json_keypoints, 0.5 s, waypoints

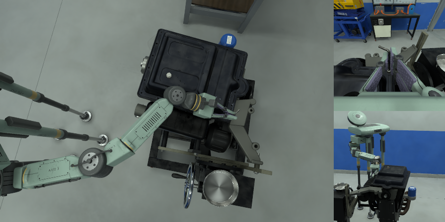R 508 832 1018, 72 61 -33, 65 -76 0, 4. Camera 476 552 1885, -14 9 -99, 56 83 0
{"arm": {"points": [422.3, 758.5, 1057.6, 500.4, 841.2, 1017.6, 515.8, 823.2, 1017.6]}}

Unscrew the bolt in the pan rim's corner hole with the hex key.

{"arm": {"points": [420.4, 758.6, 1052.4, 500.5, 840.5, 1015.4, 513.5, 825.4, 1015.4]}}
